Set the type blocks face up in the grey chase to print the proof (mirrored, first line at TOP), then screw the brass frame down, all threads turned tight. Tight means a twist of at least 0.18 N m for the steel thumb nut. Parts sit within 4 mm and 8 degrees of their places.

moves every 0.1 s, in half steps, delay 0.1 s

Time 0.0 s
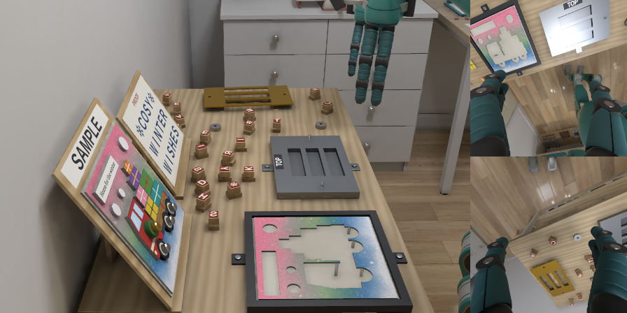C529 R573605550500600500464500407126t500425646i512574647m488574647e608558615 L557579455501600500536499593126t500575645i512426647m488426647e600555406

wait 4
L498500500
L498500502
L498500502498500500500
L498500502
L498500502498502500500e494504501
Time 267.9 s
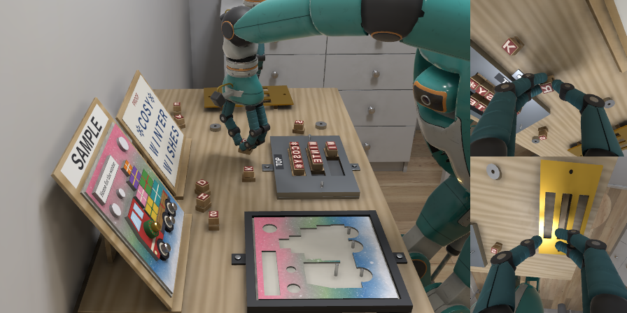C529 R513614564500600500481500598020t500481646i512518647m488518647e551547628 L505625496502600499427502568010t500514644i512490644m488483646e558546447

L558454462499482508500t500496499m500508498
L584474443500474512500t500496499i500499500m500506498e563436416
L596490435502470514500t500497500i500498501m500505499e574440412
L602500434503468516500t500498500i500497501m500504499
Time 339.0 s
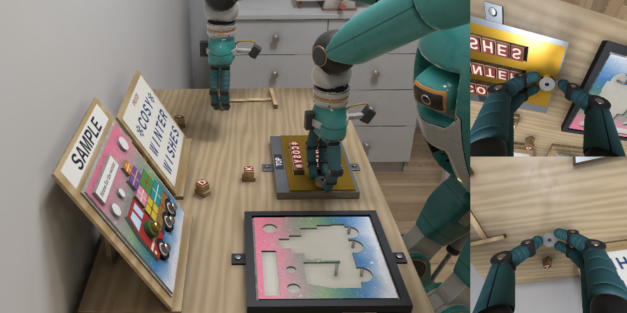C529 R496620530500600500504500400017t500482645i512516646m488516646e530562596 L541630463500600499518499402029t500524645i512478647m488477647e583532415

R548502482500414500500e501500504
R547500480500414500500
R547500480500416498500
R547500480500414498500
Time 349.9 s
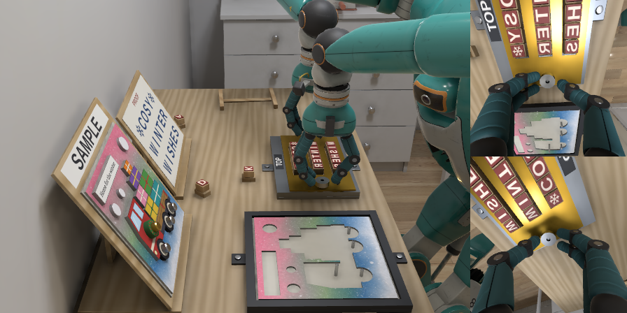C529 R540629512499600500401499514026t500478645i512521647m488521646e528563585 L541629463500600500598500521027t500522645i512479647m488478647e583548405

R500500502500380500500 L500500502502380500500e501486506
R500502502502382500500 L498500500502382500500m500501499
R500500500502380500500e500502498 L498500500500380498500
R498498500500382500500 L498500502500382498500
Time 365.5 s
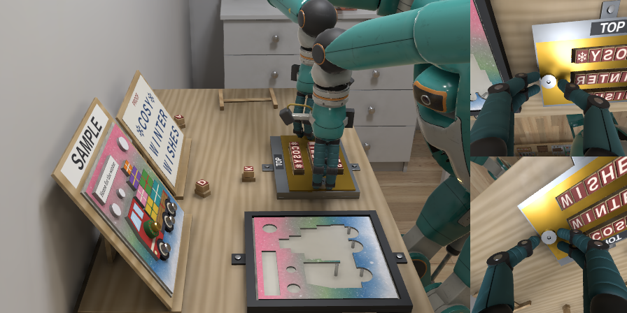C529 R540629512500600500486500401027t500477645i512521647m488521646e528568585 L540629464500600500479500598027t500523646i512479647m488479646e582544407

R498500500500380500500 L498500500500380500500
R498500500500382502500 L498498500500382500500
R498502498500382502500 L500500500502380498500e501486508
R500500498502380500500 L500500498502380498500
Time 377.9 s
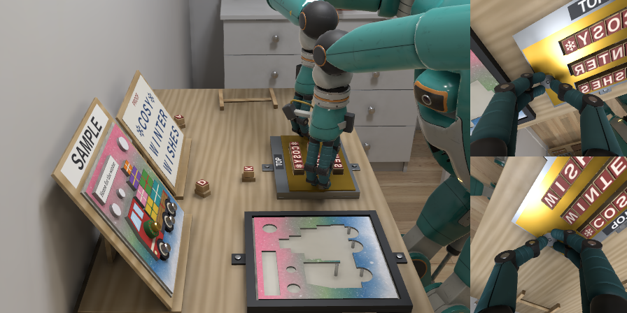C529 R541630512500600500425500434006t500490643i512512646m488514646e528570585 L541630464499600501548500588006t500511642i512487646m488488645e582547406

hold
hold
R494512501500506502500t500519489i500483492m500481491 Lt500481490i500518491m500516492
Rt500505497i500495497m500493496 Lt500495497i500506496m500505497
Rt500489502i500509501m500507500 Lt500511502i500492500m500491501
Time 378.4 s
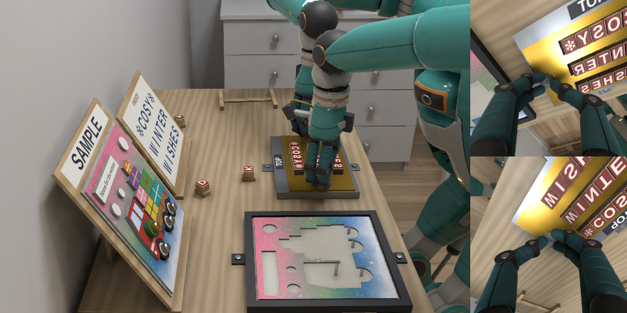C529 R540630512499600500425500434006t500490642i512512645m488514646e528570585 L541630464500600500549500587007t500511642i512487646m488488645e582547406

R494510503500504500500t500483503i500514501m500512501 Lt500517503i500487501m500486501
R496510503t500481504i500517502m500514502 Lt500519504i500486502m500484502
Rt500480504i500510501m500509501 Lt500521505i500491501m500490501
Rt500480504i500504500m500503500 L503510504t500521505i500497500m500497500
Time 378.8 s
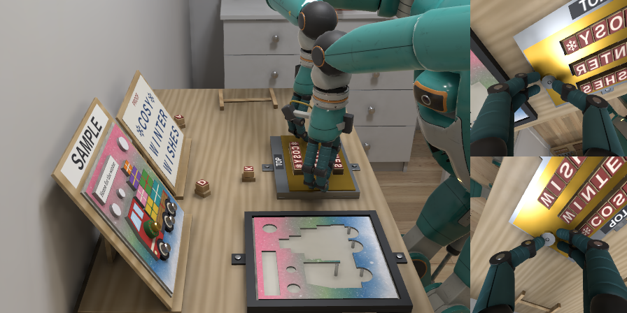C529 R540630511500600501424500435033t500476644i512526647m488526647e527570585 L540630463500600500550500587028t500519642i512474647m488474647e582547406

Rt500490502 Lt500520504
R500494502t500501500 L500494500500500500500t500506501m500501500
R500474502t500506499 L500476500t500502501
R499448506 L499448494t500495500
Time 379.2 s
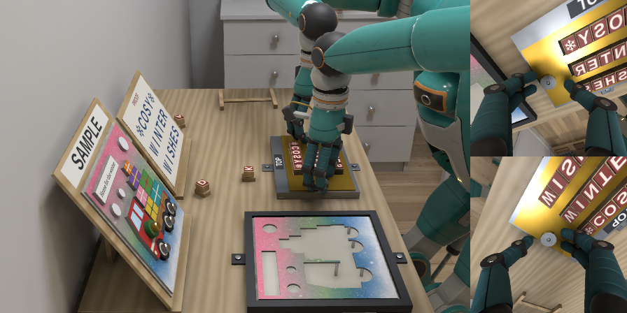C529 R540630512499600500423500436041t500468646i512526646m488526646e528569585 L541630464500600500550500587044t500535646i512474647m488474646e582546406

R500424514 L502424486t500494499
R502416538 L502416463t500494499
R502420569e520452570 L500420431e560480470
R500432585e527458585 L500430415e563488467
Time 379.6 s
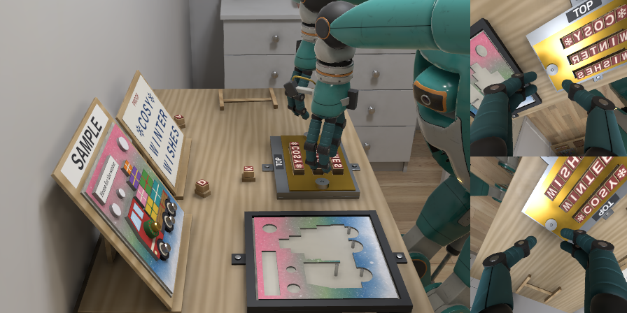C529 R540611520499600500423499436037t500472645i512526646m488526646e530559594 L541612455500600500550500587037t500528645i512474647m488474646e592541401

R499444579 L503444420e556496470
R499460563 L501458437
R499474541 L499474458
R499488520 L498488478
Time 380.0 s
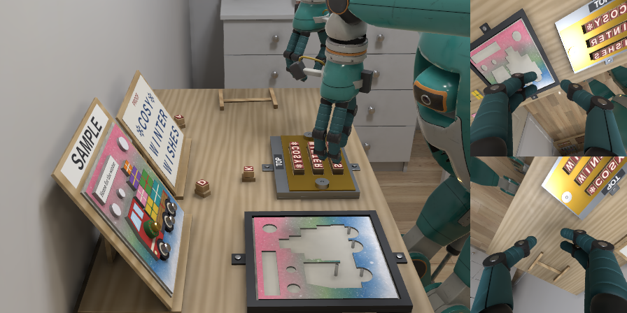C529 R540602533499600500423499436037t500472645i512526646m488526646e536555608 L541602442500600500550500587037t500527645i512474647m488474646e601541397

R499496508 L498496490
hold
hold
hold
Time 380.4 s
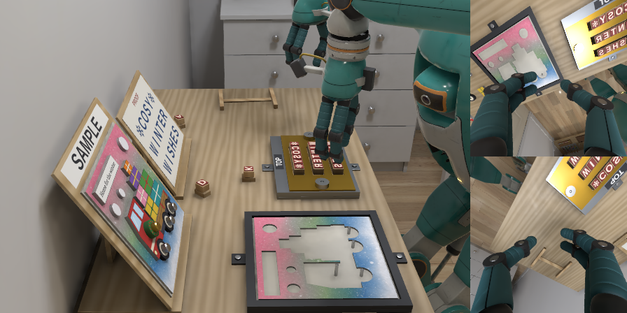C529 R540601535500600500423500436037t500472645i512526646m488526646e536554609 L541601440500600500550500587037t500527645i512474647m488474646e602541396

hold
hold
hold
hold
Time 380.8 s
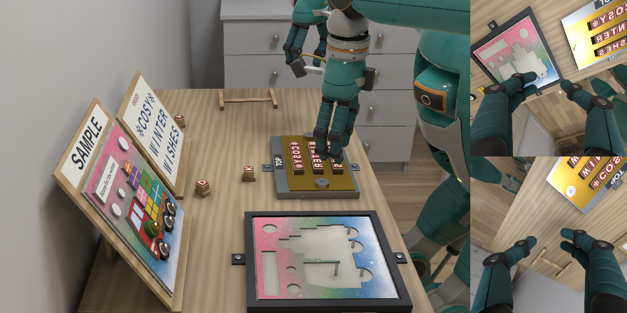C529 R540601535500600500423500436037t500472645i512526646m488526646e536554609 L541601440500600500550500587037t500527645i512474647m488474646e602541396

hold
hold
hold
hold
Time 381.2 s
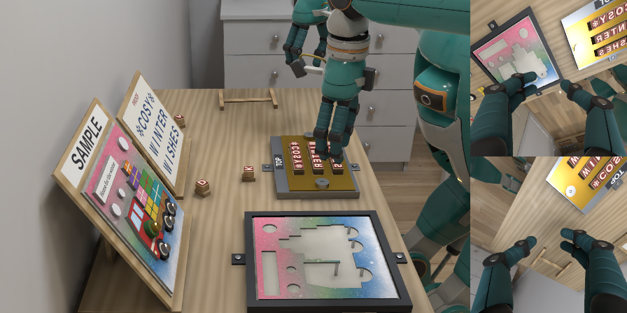C529 R540601535500600500423500436037t500472645i512526646m488526646e536554609 L541601440500600500550500587037t500527645i512474647m488474646e602541396

done
